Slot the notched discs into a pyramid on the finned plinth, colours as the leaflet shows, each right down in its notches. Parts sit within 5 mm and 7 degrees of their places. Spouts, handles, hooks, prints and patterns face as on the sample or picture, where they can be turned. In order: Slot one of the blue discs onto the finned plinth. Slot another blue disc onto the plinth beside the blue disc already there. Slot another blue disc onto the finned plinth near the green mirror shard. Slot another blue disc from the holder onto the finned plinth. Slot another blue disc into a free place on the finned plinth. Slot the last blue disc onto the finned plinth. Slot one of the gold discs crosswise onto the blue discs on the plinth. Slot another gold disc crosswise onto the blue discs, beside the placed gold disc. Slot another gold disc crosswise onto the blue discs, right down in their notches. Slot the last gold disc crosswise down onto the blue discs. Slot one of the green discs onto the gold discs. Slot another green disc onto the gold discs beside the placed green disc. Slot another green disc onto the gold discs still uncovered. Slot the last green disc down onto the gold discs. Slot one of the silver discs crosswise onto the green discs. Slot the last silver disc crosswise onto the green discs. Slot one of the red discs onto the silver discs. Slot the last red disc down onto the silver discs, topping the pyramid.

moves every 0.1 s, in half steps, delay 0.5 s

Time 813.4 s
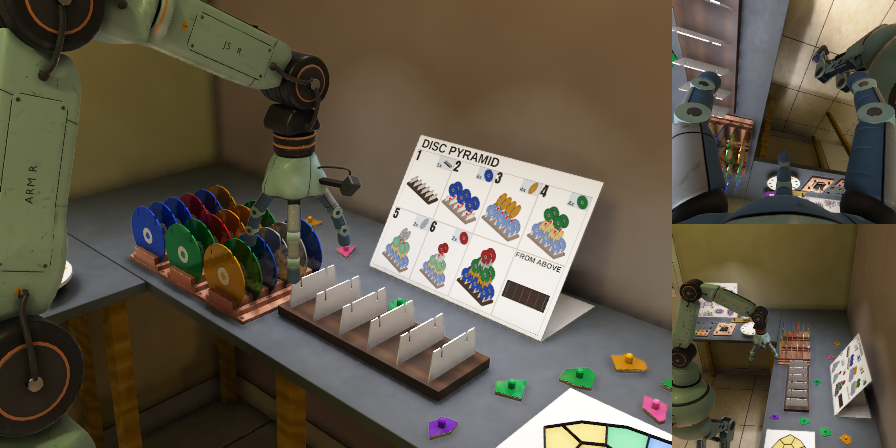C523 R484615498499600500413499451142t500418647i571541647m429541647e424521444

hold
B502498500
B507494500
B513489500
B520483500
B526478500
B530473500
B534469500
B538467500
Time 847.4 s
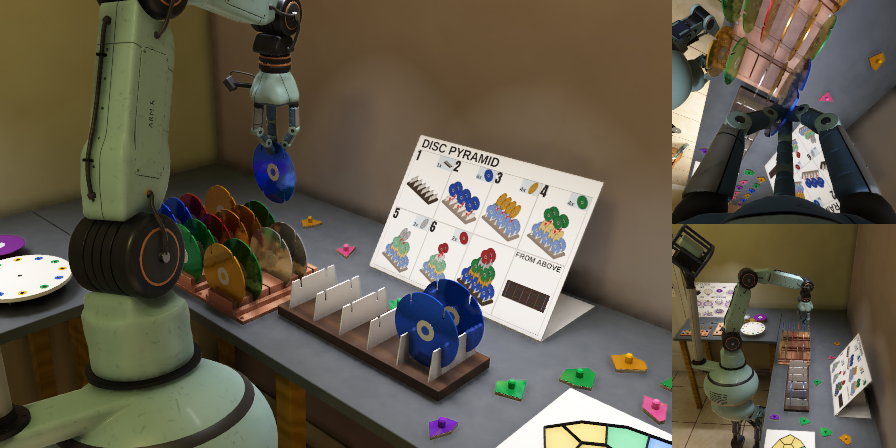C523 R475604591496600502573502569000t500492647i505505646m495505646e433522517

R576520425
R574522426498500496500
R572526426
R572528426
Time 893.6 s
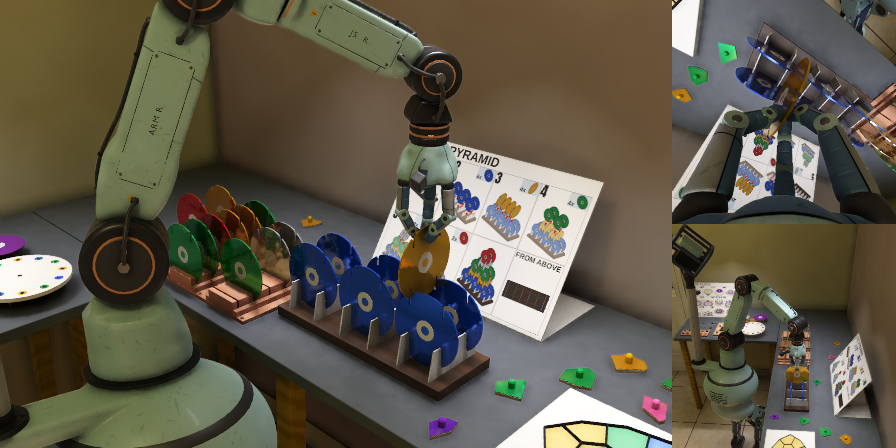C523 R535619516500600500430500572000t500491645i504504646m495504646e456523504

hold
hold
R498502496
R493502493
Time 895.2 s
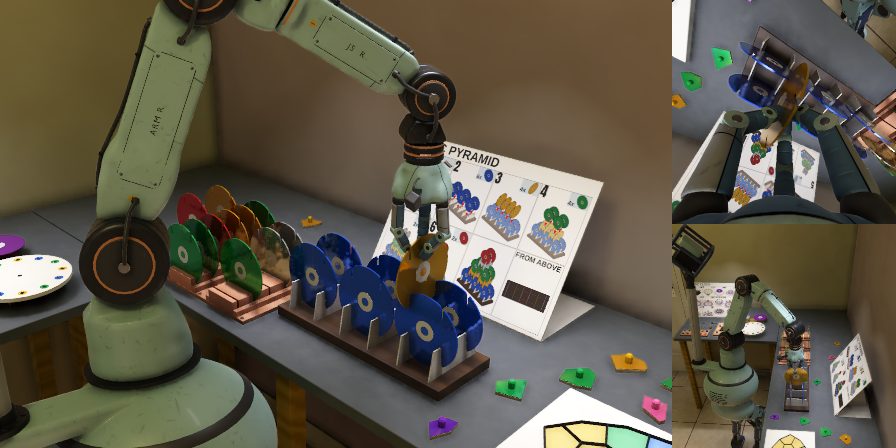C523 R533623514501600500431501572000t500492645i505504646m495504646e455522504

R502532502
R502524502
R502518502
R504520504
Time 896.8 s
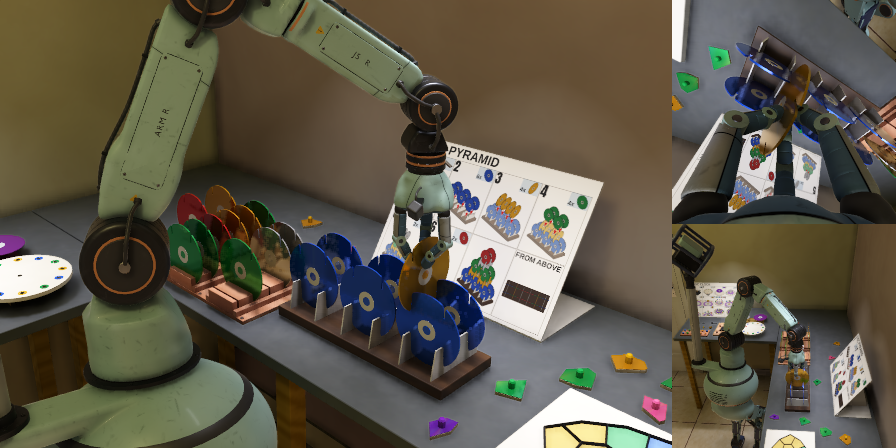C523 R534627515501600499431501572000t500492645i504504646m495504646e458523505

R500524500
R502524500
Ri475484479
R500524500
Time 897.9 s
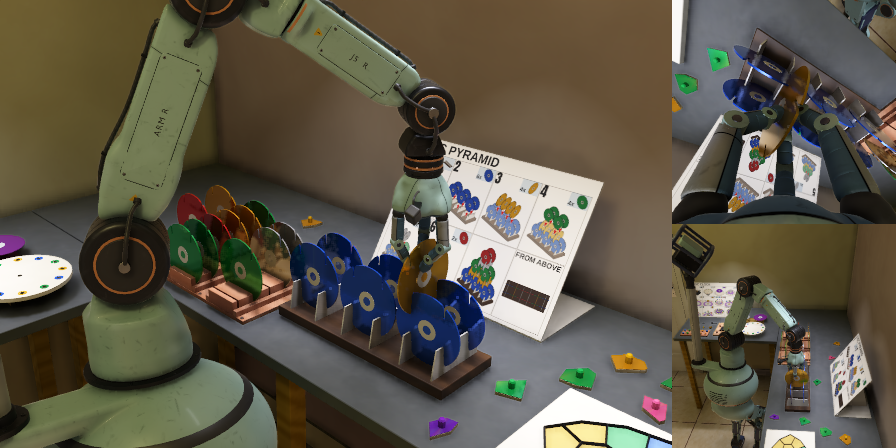C523 R533628514501600499431501572000t500492645i504504646m495504646e458523505

R508518505
hold
hold
hold
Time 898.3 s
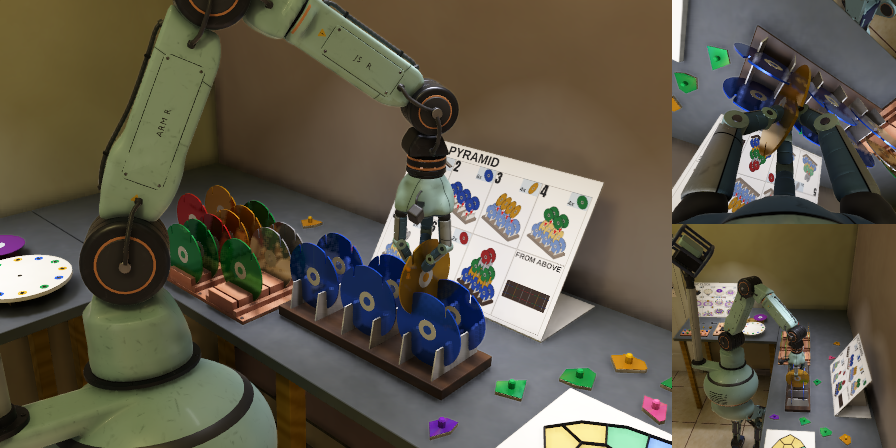C523 R535628516500600499431501572000t500492645i505504646m495504646e459524505

hold
R504520504
hold
R504520504
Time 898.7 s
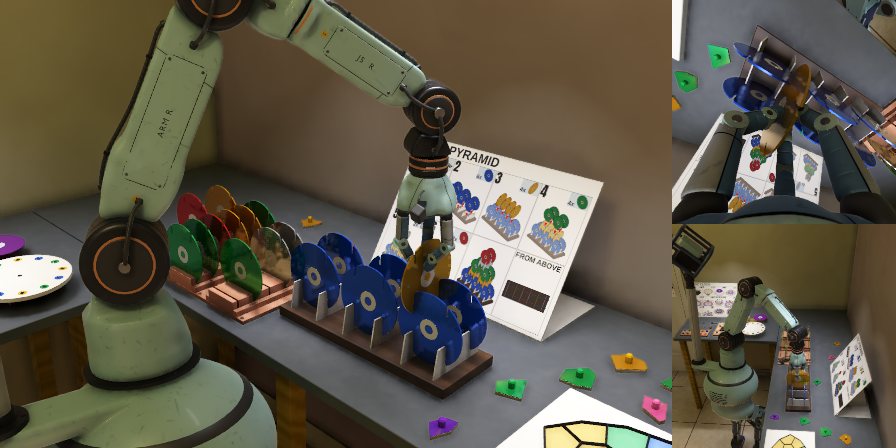C523 R535628516500600499431501572000t500492645i505504646m495504646e460524505

R504522504
R504520504
hold
hold
R502520502
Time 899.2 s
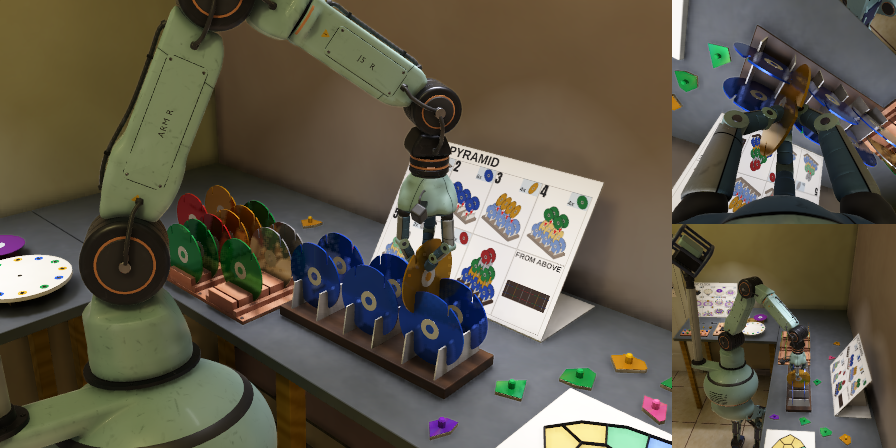C523 R536628516501600499431501572000t500492645i505504646m495504646e460525505

hold
hold
R502514502t500510495i486491491m513492491
R500506502t500501500i499500500m501500500
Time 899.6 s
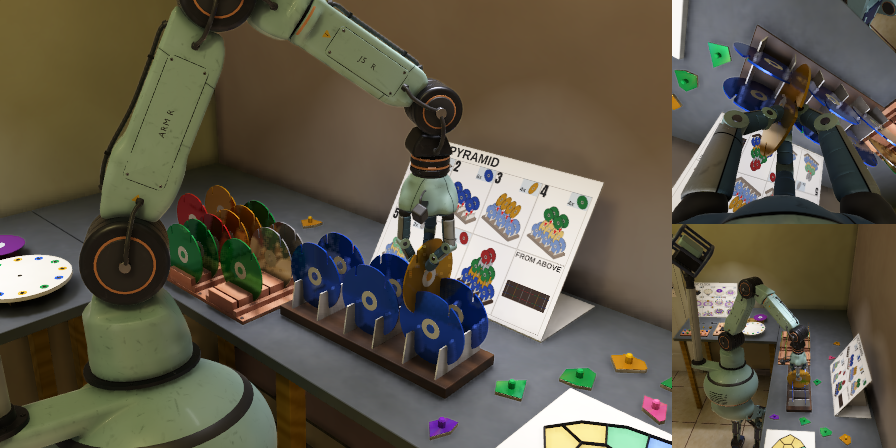C523 R536628517501600499431501572000t500492645i505504646m495504646e460525506

R500504502t500498500i502501500m498501500
R500500500t500496500i503502500m497502500
R500490500t500492500i508503500m493503500
R500480500t500491500m493503500
R500464500t500495501m494502500
R500452500t500499501i504501500
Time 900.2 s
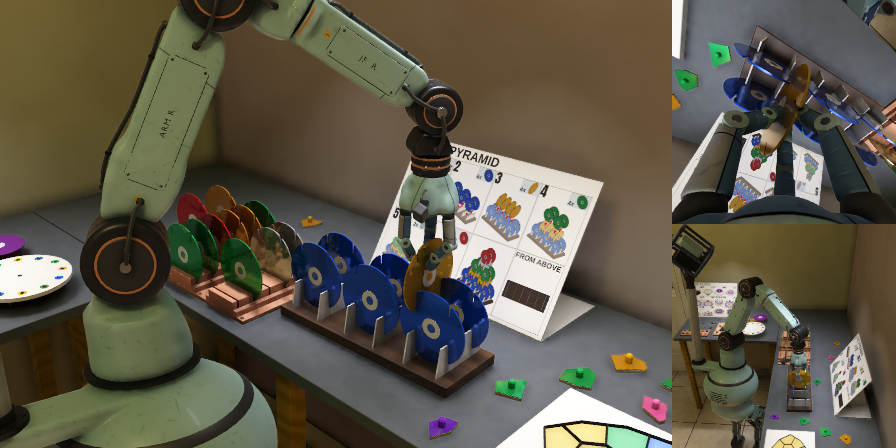C523 R536628517500600499431501572001t500491646i506505647m494506646e460525506

R498442504
R493436509500504500500
R480442522500512500500
R467452539500518502500
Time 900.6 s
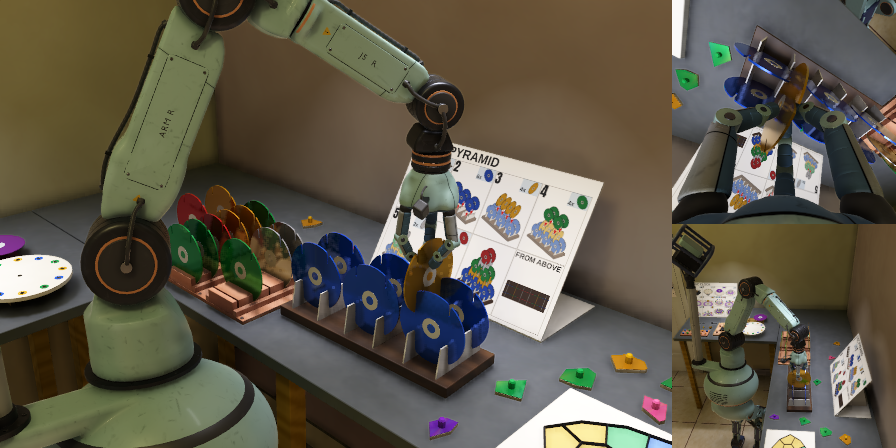C523 R536625517500600499431501572016t500482646i512508647m488508646e458524505

R451466558500526502500
R440478573500534502500
R432490580500538502500
R430498582500538502500
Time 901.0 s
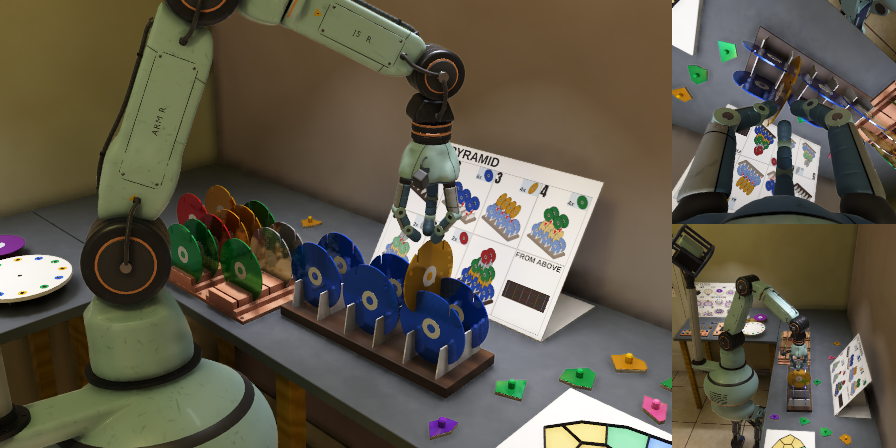C523 R535612518500600499432501574019t500483647i515509646m486509646e452522504

R432506580500538502500
R432510580502538502500
R432514580502538502500
R432516580502538502500
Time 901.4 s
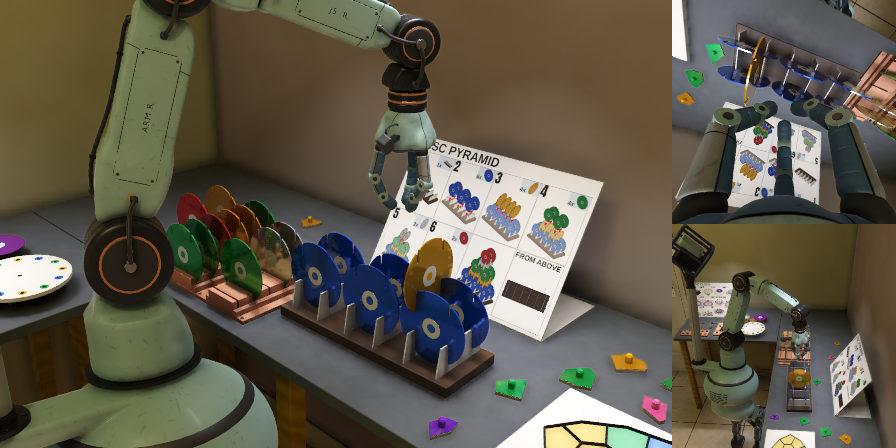C523 R523605532499600499450500586019t500483647i515509647m485509646e443520506

R432520580502538504500
R432522582502538504500
R432524580500538502500
R432526580500538502500
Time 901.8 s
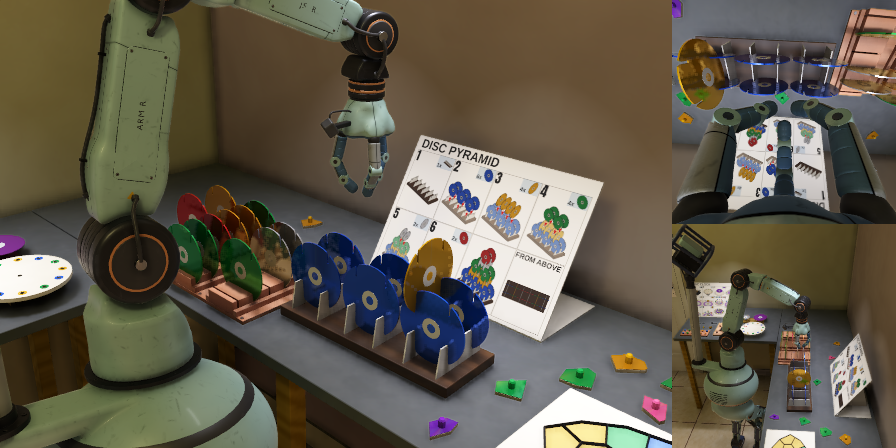C523 R508607549498600499477501597019t500483647i515509647m485509646e437520508

R432528580502538504500
R434528580502538504500
R436530578502538502500
R434534578502540502500
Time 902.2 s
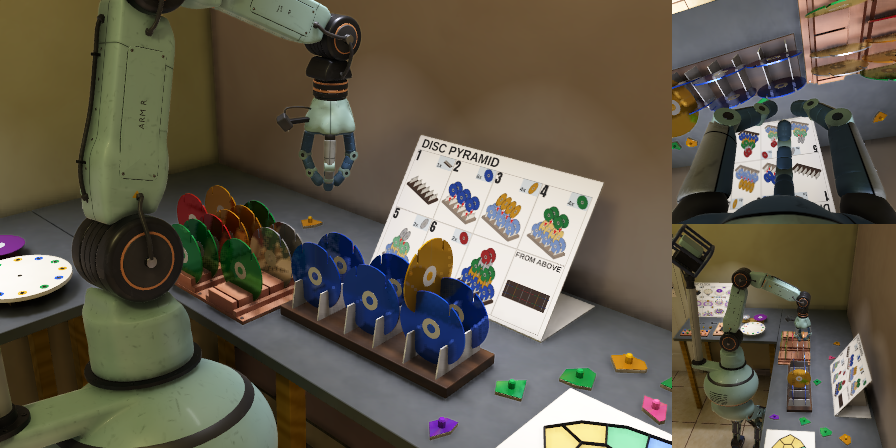C523 R491612569497600499509501600019t500483647i515509647m485509646e434520512

R436534578502538502500
R436536576502538502500
R440538573502536502500
R445538565502532504500
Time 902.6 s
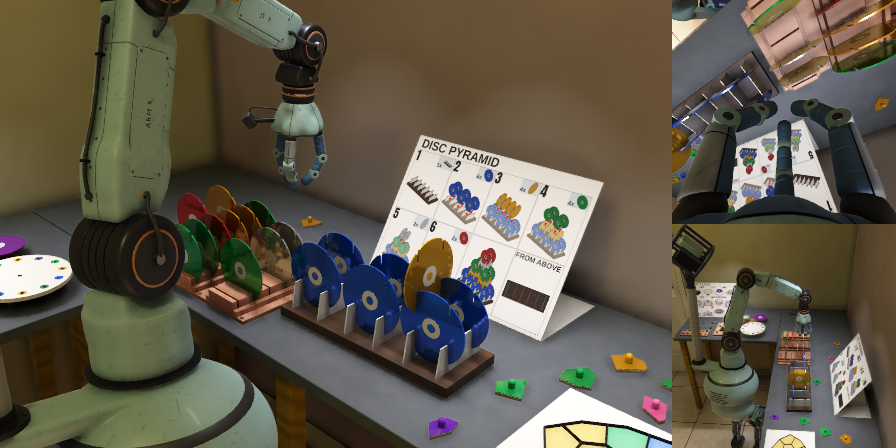C523 R478617584495600500533502594019t500483647i515509647m485509646e434523519

R456536552502526504500
R467534539502518502500
R480530524502510500500
R491524513
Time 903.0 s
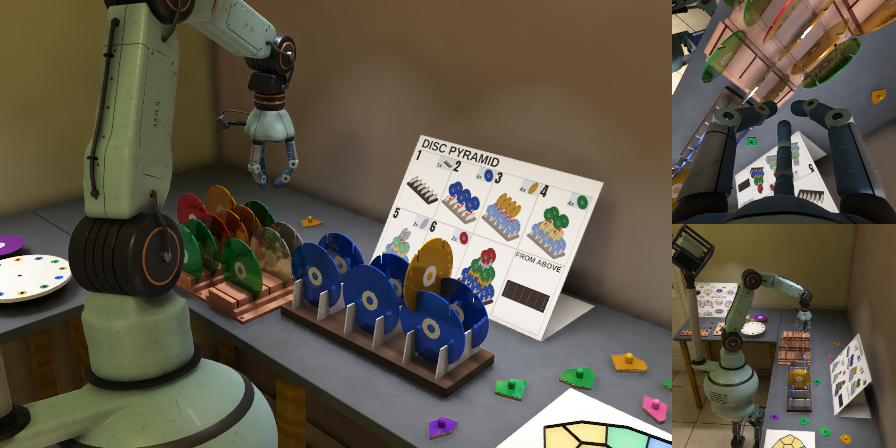C523 R464624600495600501559502581019t500483647i515509647m485509646e433527529

R496516504
R500510502
hold
hold
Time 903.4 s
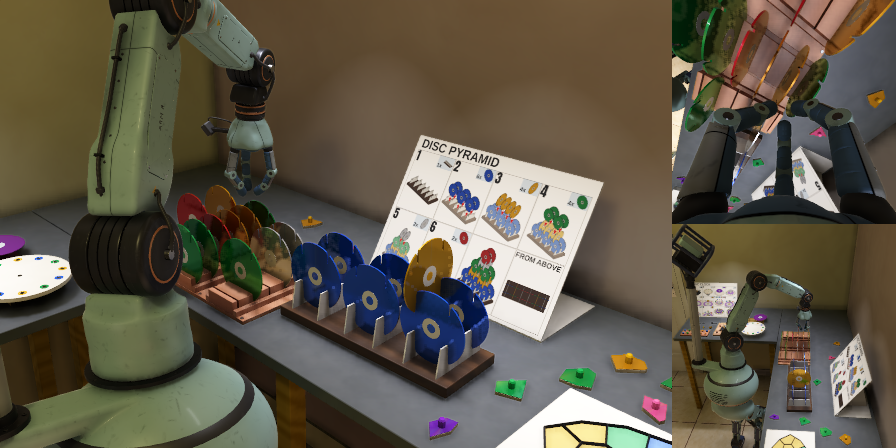C523 R455633611494600503572502569019t500483647i515509647m485509646e433531536

hold
R498510500
R496522500t500505500i496498500m503498500
R496532500
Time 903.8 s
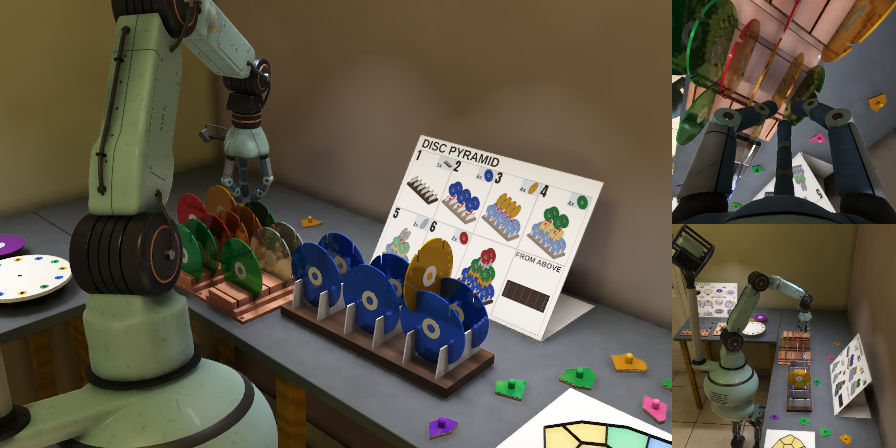C523 R454635612494600503572502569019t500483647i515509647m485509646e433532537

R498536500t500505500i496498500m503498500
R500530498t500505500i496497500m503498500
R500520500t500505500i496497500m503498500
R500510500t500505500i496497500m504498500
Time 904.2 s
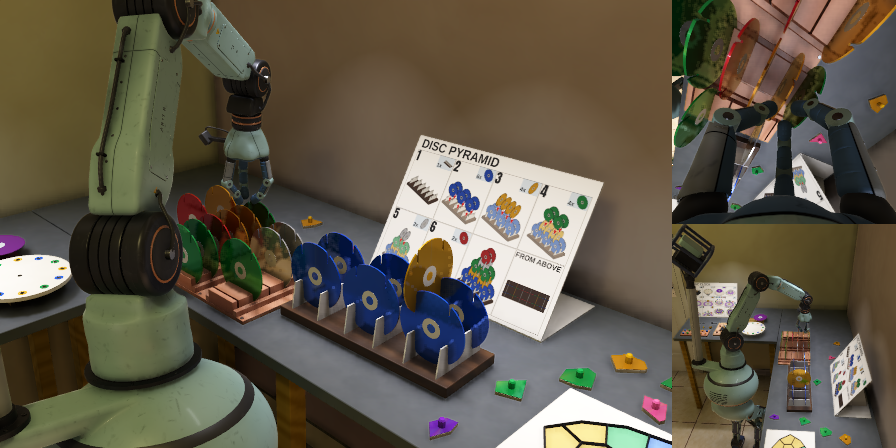C523 R454637612494600503572502569018t500483647i515509647m486509646e433533538

R500504500t500500499i500500499m504497500
Rt500499499i501500499m504497500
Rm504496499
Rt500502499i499499499m501498499
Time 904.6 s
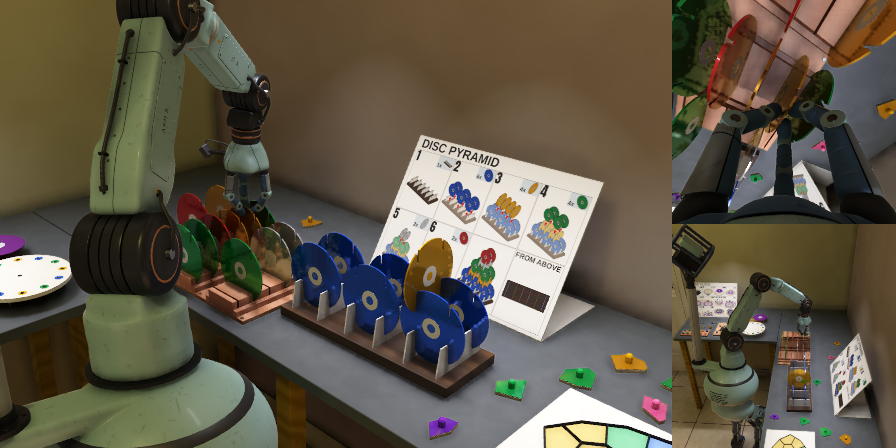C523 R454644612494600503572502569007t500490647i510506647m489507646e434534540

Rt500511495i489493494m510493493
Rt500519490i479488486m519488485
Rt500523486i475485481m525485479
Ri478485482
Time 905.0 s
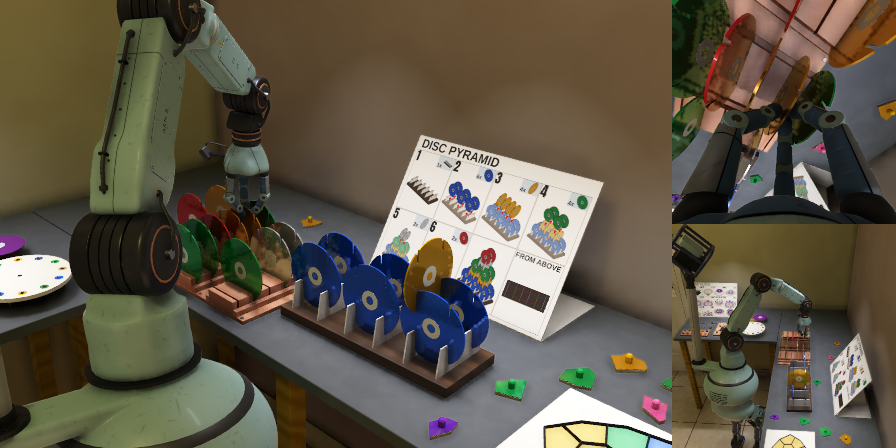C523 R454644612494600503572502569005t500489647i510506646m493505647e434535540

R500492500m523484480
R500482500t500520487i478486482
R500466500
R500450500
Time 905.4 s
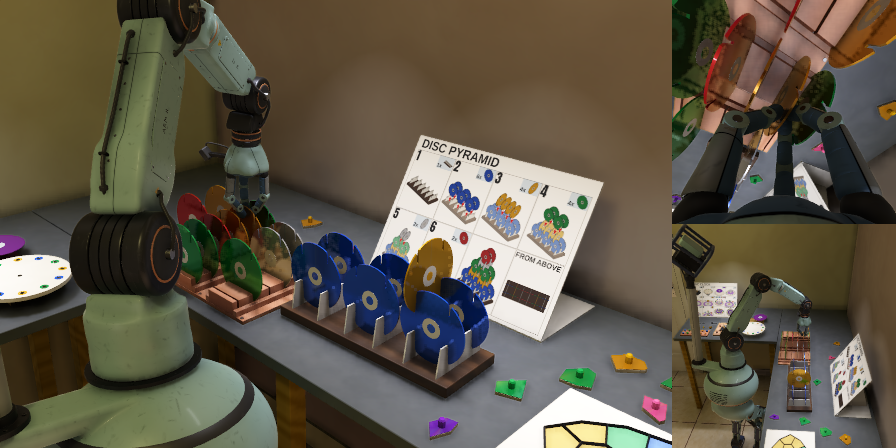C523 R454644612494600503572502569000t500492646i506505645m495505645e434535541

R502436498
R507428493500496500500
R518426478500484500500
R531426463498474498500
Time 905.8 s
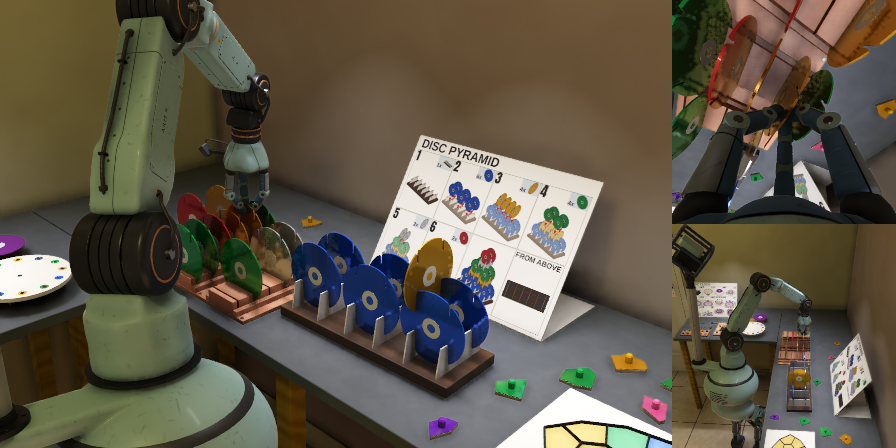C523 R454640612494600503572502569000t500492646i505505644m495504645e433533539

R542434452498468498500
R548444446498464498500
R553454439498462498500
R555458437498462498500
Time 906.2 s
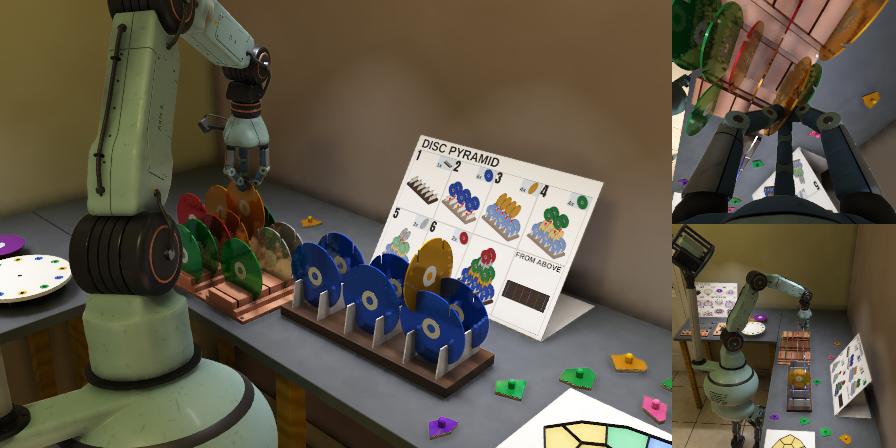C523 R455625610494600503568502573000t500492646i505505644m495504645e432529532

R557462437498464498500
R559468435498464498500
R561472431498462498500
R559474431498462498500
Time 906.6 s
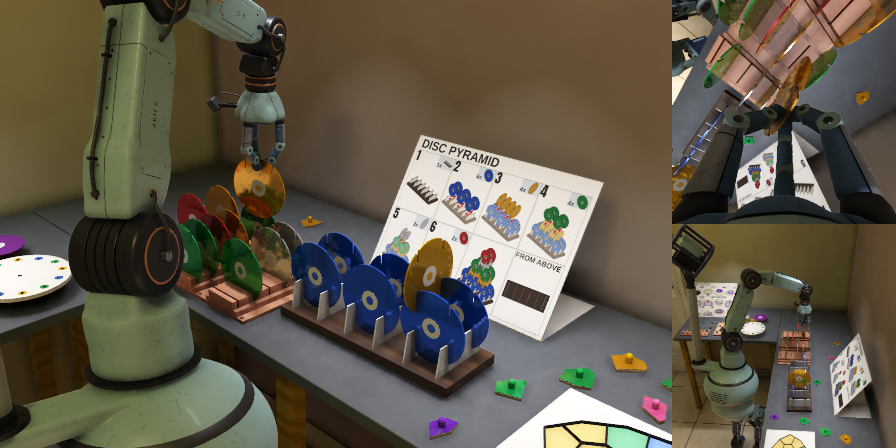C523 R466612598495600501547501588000t500492646i505505644m495504645e432524522

R559476431498462498500
R561478431498462498500
R561482433498462498500
R561484431498462498500
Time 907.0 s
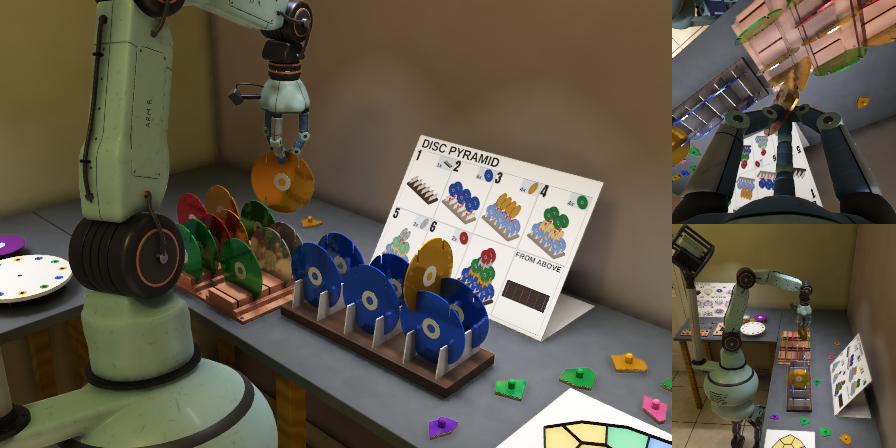C523 R478605584495600500521501598000t500492646i505505644m495504645e432521515

R563486431498462498500
R563488431498462496500
R562492429498462496500m522483481
R560496429500464498500
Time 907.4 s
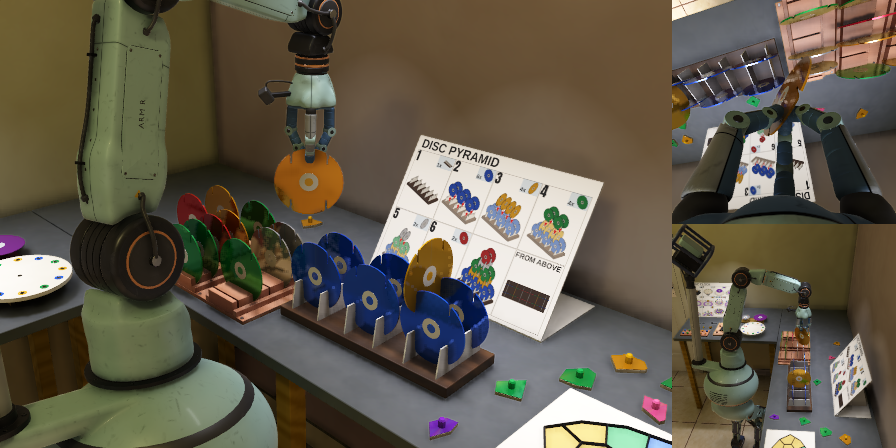C523 R492600568496600499492501600000t500492646i505505644m495504645e433520510

R562500429498462498500
R563502431498462498500
R559510433498464498500
R555516437498466498500
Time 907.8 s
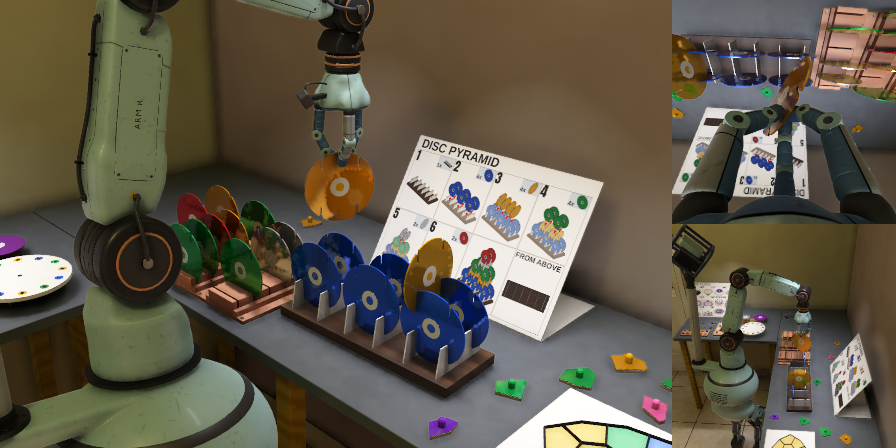C523 R505597553498600498464501593000t500492646i505505644m495504645e435519507

R544524450498474498500
R529532465500482498500
R515532483
R505528494
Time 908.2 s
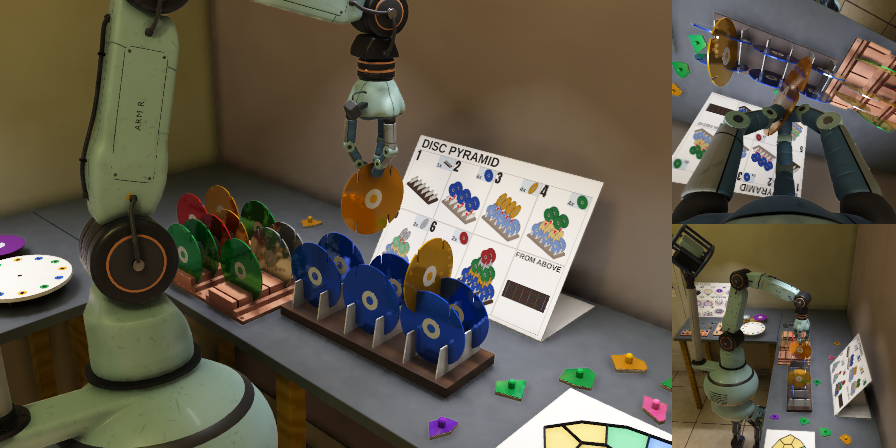C523 R519598538499600498440501580000t500492646i505505644m495504645e440520506

R500518500
R500510502
hold
hold
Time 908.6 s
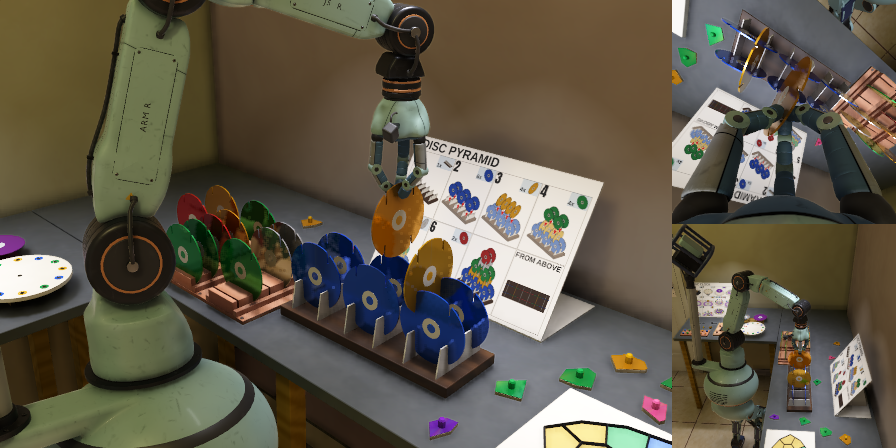C523 R526605530501600498429502570000t500492646i505505644m495504645e445520506

hold
hold
hold
R500508500502498500500
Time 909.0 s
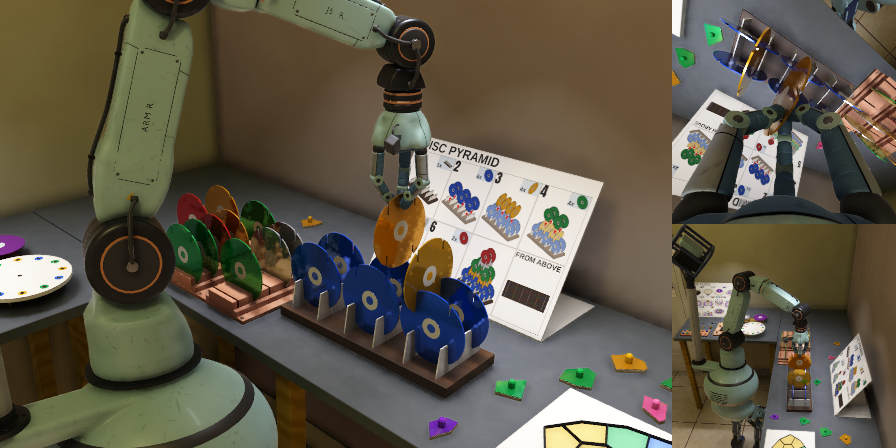C523 R526607530501600498429502571000t500492646i505505644m495504645e446520506

R500516502504496500500
R502522502502496500500
R502528502502498500500
R500528500
R498522500
R500516500
R500516500t501520487m524485480
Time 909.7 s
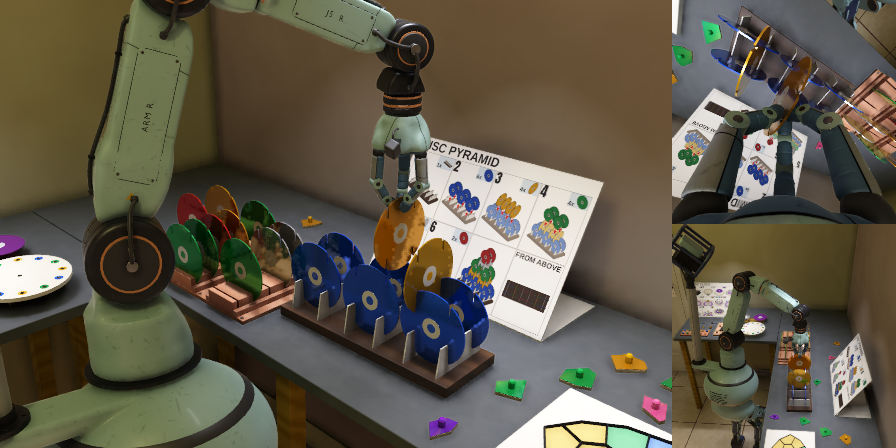C523 R526609530501600499428501569000t500492646i505505644m495504645e446521506

Rt501520487
Rt501520487
hold
hold
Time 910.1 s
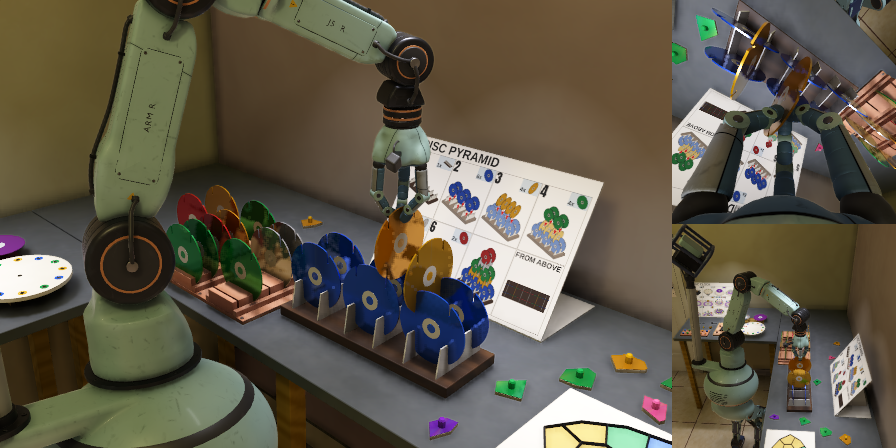C523 R526613530502600500428501569000t500492645i505505644m495504645e447521507

R500508498502500504500t501520487
R500508498506498505500t501520487
R500510496506498502500
R498512494504500500500
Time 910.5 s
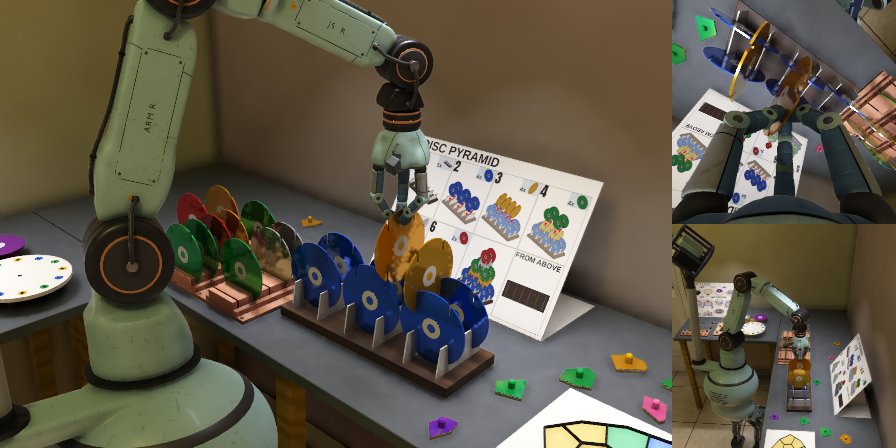C523 R526614530501600500428501569000t500492645i505505644m495505645e448521507

R493514493504500498500t501520488
R491520493504500496500t501520488
R491520493t501520488
R494520495t500519488
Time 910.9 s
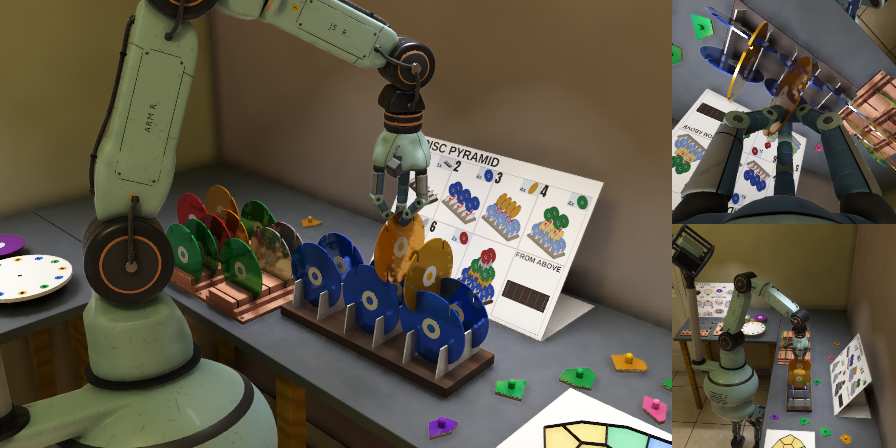C523 R526615530500600503427498568000t500492645i505505644m495505645e448521506

hold
hold
hold
hold
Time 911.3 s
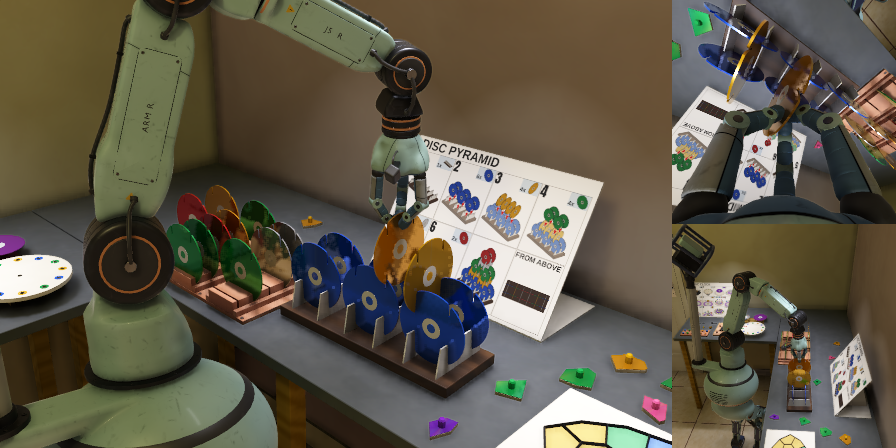C523 R526616529503600506427498568000t500493645i504505644m495505645e446520505

R498516498
hold
hold
hold
